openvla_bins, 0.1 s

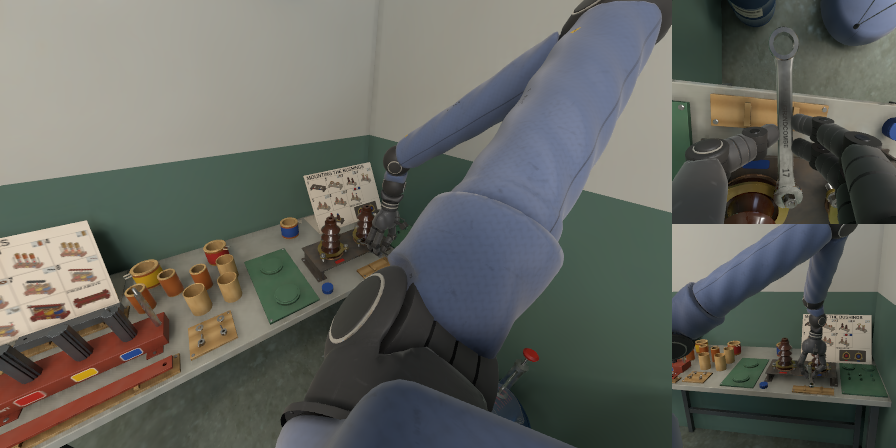R 174 100 880, -8 87 48, -81 22 -54, 11, tips 0 -16 176, 15 16 177, -15 19 177. Base. Head -68 32. Camera 643, 0 -85 -53

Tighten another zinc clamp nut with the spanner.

126 127 129 128 128 128 0 128 128 128 128 128 128 128 128 128 128 128 128 128 128
